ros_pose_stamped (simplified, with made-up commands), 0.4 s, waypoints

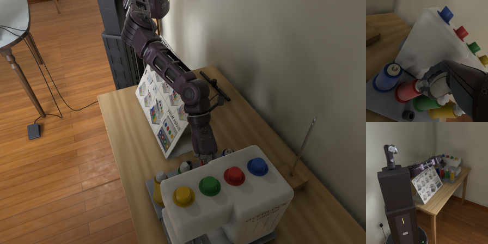R 468 -651 154, -4 4 -100, 55 -83 -5, 9, tips 12 28 104, 20 51 105, 5 47 105, -9 36 47, -18 35 43. Base. Camera 544 -1100 769, -22 66 -72, 96 29 -2
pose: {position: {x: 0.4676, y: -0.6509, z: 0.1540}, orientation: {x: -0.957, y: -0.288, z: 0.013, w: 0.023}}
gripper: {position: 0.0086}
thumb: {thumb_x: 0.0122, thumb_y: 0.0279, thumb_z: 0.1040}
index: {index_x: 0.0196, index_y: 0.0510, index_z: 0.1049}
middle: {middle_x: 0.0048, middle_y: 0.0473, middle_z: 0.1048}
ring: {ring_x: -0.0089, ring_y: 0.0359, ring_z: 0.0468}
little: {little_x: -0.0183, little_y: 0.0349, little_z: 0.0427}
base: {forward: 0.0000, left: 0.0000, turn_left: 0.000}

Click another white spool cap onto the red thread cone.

pose: {position: {x: 0.4680, y: -0.6502, z: 0.1531}, orientation: {x: -0.957, y: -0.288, z: 0.013, w: 0.023}}
gripper: {position: 0.0105}
thumb: {thumb_x: 0.0121, thumb_y: 0.0257, thumb_z: 0.1041}
index: {index_x: 0.0196, index_y: 0.0531, index_z: 0.1051}
middle: {middle_x: 0.0049, middle_y: 0.0494, middle_z: 0.1049}
ring: {ring_x: -0.0091, ring_y: 0.0361, ring_z: 0.0465}
little: {little_x: -0.0177, little_y: 0.0341, little_z: 0.0433}
base: {forward: -0.0001, left: -0.0001, turn_left: 0.000}
